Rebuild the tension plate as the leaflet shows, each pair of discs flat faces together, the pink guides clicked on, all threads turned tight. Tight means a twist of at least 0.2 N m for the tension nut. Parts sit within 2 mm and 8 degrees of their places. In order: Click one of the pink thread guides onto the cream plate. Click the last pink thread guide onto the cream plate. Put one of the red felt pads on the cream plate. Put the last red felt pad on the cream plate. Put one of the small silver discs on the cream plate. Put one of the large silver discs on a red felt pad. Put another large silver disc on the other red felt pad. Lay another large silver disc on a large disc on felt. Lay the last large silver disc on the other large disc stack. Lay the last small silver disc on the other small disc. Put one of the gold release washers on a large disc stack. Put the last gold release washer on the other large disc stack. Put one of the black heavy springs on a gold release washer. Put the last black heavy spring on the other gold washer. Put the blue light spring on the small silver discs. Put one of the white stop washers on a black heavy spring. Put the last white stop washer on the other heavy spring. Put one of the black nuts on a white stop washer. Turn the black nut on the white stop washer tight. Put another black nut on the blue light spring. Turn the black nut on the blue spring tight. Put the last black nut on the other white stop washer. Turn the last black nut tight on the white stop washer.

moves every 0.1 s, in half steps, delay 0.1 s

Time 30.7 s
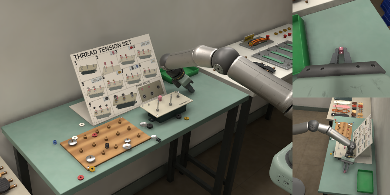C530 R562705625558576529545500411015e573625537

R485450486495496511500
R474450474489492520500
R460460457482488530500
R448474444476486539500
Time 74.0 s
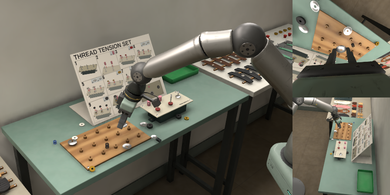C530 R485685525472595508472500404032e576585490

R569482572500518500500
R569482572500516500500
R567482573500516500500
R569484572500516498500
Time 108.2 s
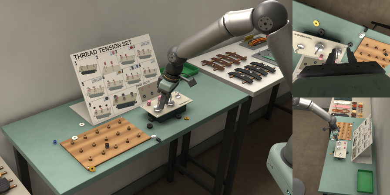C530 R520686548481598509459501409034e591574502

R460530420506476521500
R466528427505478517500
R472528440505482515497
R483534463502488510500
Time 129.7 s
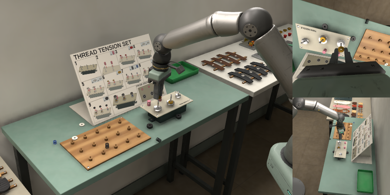C530 R516679561497600502449500414019e582582509

hold
hold
hold
R500506502
R500512502
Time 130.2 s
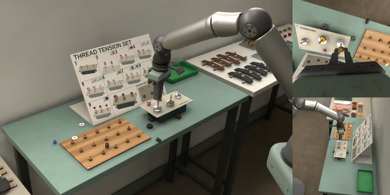C530 R516680561497600502449500414019e582582509

R500516500
R500514500
hold
R500502500
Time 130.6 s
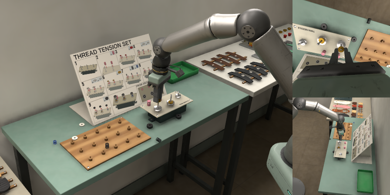C530 R516683561497600502449500414019e581583510

hold
hold
R500512500
R500524500
R500530500
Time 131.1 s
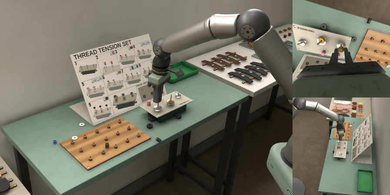C530 R516685561497600502449500414019e580584510

R500528500
R500520500
R498512500500500500510
R500504500500500500507
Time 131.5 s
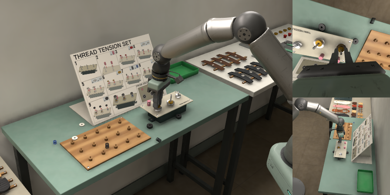C530 R516690561497600502449500414019e579586511

hold
R500500500
hold
hold
hold
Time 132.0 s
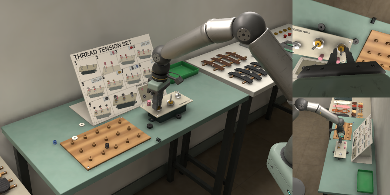C530 R516690561497600502449500414026e579586511

R500480500
R500458500
R497440494
R490438488500498500500
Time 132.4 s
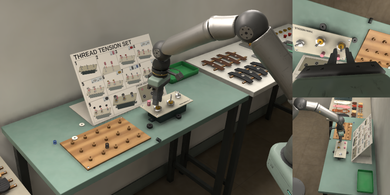C530 R515682560497600502449500414026e581583510

R472460471500492502500
R452492452500488502500
R439514434503486504500
R431520428503484504500
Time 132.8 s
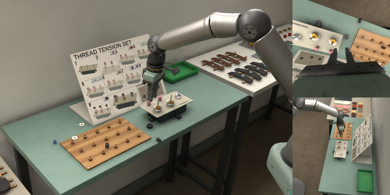C530 R506678551495600503456500410026e580583505

R431520426501484504500
R429524428501484506500
R431522426501484506500
R431522426501484506496
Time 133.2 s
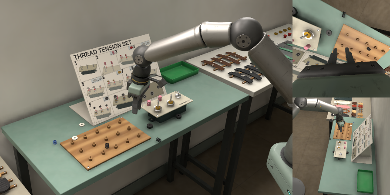C530 R493683536492600503466500406026e574588501

R429522428501482506500
R431522428503482506500
R434522429503484506500
R436520433501486504500
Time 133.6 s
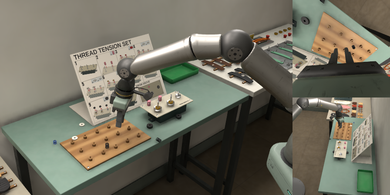C530 R475688518487599503480501402022e565598494

R452520450499490504500
R470520469499494504500
R487516486500496502500
R497514496
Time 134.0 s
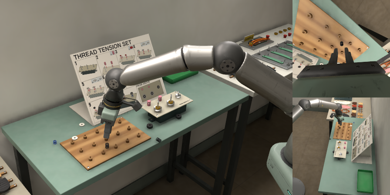C530 R468692510485599502486500401022e560604492

R500508502
hold
hold
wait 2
R500518500
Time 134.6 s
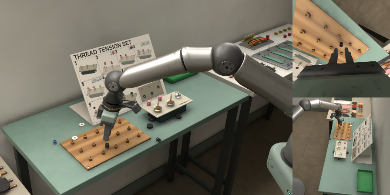C530 R468693510485599502486500401022e560604492

R500534500
R500542500
R500538500
R500530500
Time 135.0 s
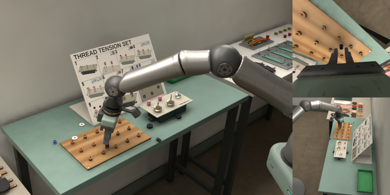C530 R468700510485599502486500401022e558608492

R500518500
hold
hold
R500500500500500500487
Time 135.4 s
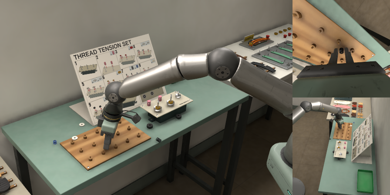C530 R468704510485599502486500401022e558609492

hold
hold
hold
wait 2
R500480500
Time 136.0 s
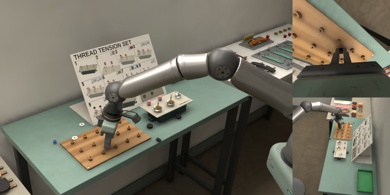C530 R468704510485599502486500401012e558609492

R505458505
R523444522500506500500
R540444541500510500500
R558456556500514500500
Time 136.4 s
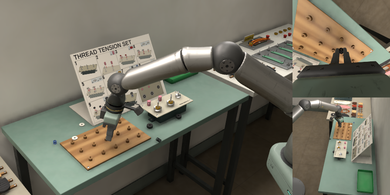C530 R473693515485599503482500402012e563600494

R568468566500516500500
R573474574500518498500
R575474573500518498500
R573476572500518500500
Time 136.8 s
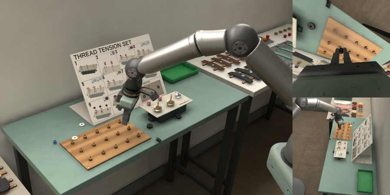C530 R486687529486599505471500404012e570591497

R573476572500518500500
R573476572500516498500
R573474572500516500500
R573474574500518500500
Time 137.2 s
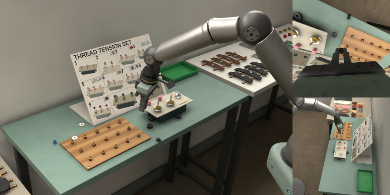C530 R502682544486599506459500409012e580582502

R573476572500518500500
R573476572500518498500
R573476572500518498500
R568478568500516500500
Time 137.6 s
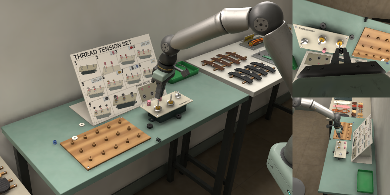C530 R521676562487599508445500417012e590576507

R561484562500514500500e522490510
R543504543500510500500
R523524522502506500500
R510524510
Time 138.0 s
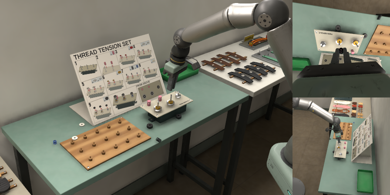C530 R530676572488599509438500421012e593575510

R503516504
R500510500
hold
hold
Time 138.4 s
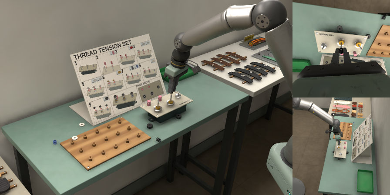C530 R531679573488599510438500421012e592575510

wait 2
R500506498
R500514498
R500522500
R500526500
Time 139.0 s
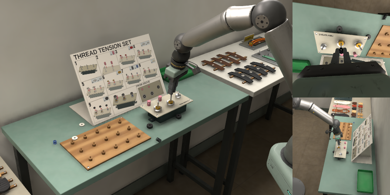C530 R531681572488599510438500421012e591576511

R500532500
R500532500
R500524500
R500514500
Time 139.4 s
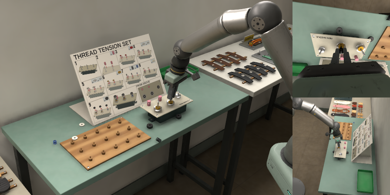C530 R531687572488599510438500421012e589578512

R500508500
R500504500500500500510
R500500500500500500506
hold
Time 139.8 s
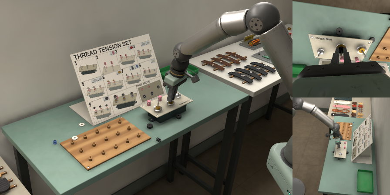C530 R531689572488599510438500421022e589579513

hold
hold
hold
R500480500
R500458500
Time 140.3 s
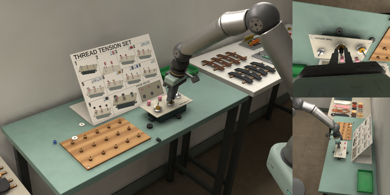C530 R531688572488599510438500421018e589578512

R501440494498500498500
R497438486495502495500
R490466467489504486500
R484500446481506477500
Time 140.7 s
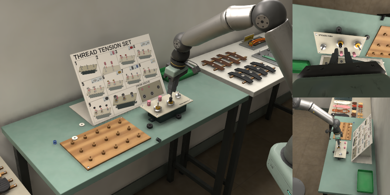C530 R531676570491599507437500422018e591576509

R478524429476510472500
R476532419474510470500
R476536415472510469500
R476536415469510467500
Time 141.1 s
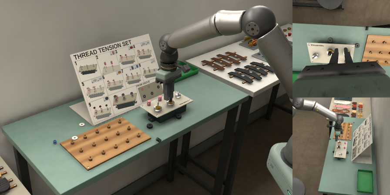C530 R526681554512599489432500426018e580585509

R476534415468510470500
R476534415468510471500
R478534417470510471500
R479534423470510473503
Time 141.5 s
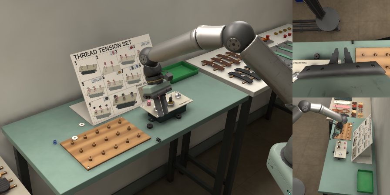C530 R520689535533588465427500432018e568599511

R483530442478508480500
R489524465486504488500
R495518485
R499516496
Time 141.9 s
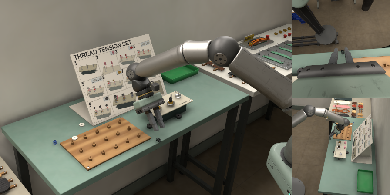C530 R517695524542577452424501435021e562608513

hold
R500504500
hold
hold
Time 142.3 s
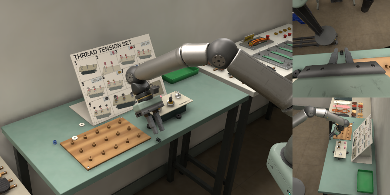C530 R517696524542577451424500435021e562609513

hold
R500514502500498500500
R498530502500496500500
R498538502500496500500
R498534500500496500500
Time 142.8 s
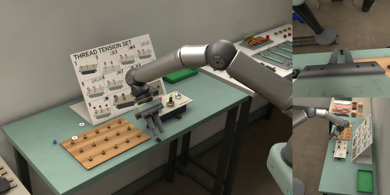C530 R517701524543577452425500434021e560612513

R500524500
R500514500
hold
R500504500
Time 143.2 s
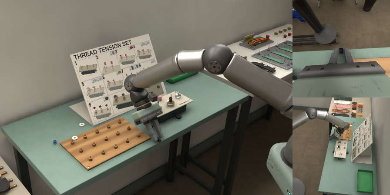C530 R517705524543577453426500433021e559614514

R500502500500500500488
hold
hold
hold
